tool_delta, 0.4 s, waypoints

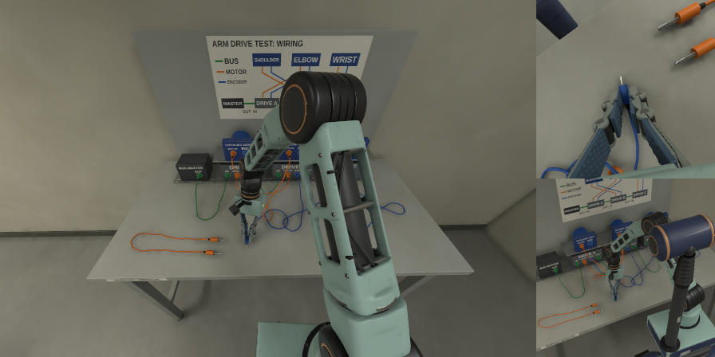R -75 640 381, -8 96 -27, -96 0 29, 12. Base. Camera 663, 0 67 74, 100 0 0

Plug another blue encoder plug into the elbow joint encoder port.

R570552455499498507488 B500500500
